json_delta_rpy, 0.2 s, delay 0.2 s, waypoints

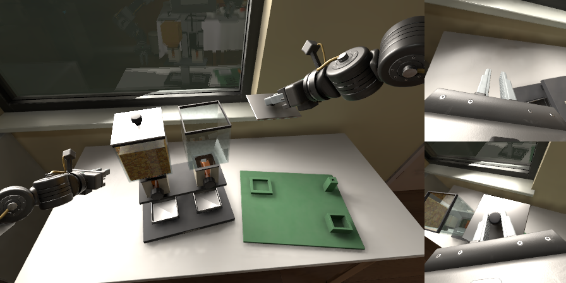R 639 -114 449, 57 51 -64, 67 -74 0, 24. L 553 440 171, 79 0 -62, 0 -100 0, 20. Base. Camera 132 8 756, 72 7 -69, 9 -100 0

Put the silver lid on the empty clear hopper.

{"right": {"position": {"x": -37.5, "y": 93.6, "z": 41.1}, "rotation": {"roll": 0.1, "pitch": 0.1, "yaw": 4.6}, "grip": 0.01}, "left": {"position": {"x": 0.0, "y": -0.5, "z": -0.1}, "rotation": {"roll": 0.0, "pitch": 0.1, "yaw": 0.2}, "grip": 0.19}, "base": {"forward": -0.2, "left": 0.0, "turn_left": 0.0}}
